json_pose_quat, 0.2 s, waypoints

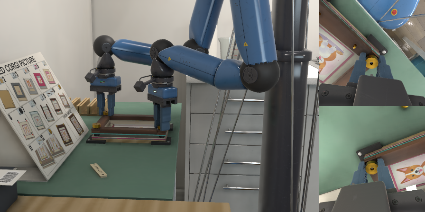R 460 -78 55, 0 0 -100, -98 21 0, 24. L 259 80 56, 0 0 -100, -57 82 0, 25. Base. Camera 177 1348 418, 7 -97 -23, -100 -7 0
{"right": {"position": [0.460, -0.078, 0.055], "rotation": [0.000, 0.628, -0.778, -0.001], "gripper": 0.024}, "left": {"position": [0.259, 0.080, 0.056], "rotation": [0.002, -0.300, 0.954, 0.000], "gripper": 0.025}, "base": [0.000, 0.000, 0.000]}

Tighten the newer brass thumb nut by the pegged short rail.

{"right": {"rotation": [0.001, 0.622, -0.783, -0.001], "gripper": 0.013}, "left": {"position": [0.259, 0.080, 0.055], "rotation": [0.002, -0.297, 0.955, 0.000], "gripper": 0.013}}
